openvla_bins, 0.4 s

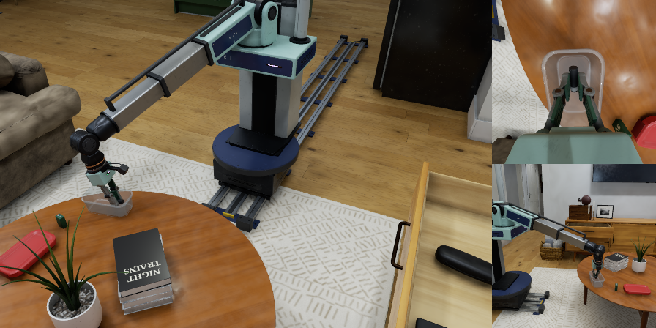R -440 120 1341, 25 82 52, -21 57 -79, 13. Camera 1333, 1 -81 -59

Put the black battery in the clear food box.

128 136 134 128 128 128 61
